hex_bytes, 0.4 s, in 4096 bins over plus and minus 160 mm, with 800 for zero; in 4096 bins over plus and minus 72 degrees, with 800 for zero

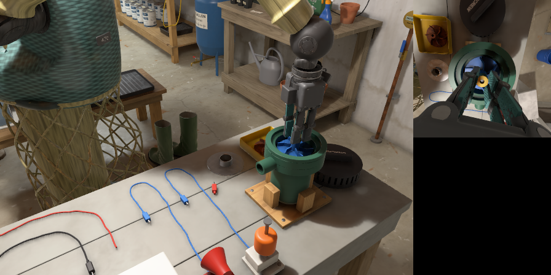R 210 466 679, 0 100 0, 32 0 -95, 21. Camera 688, -1 57 82, 100 3 0

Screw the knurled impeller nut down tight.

7FF7F1801801806923FFF
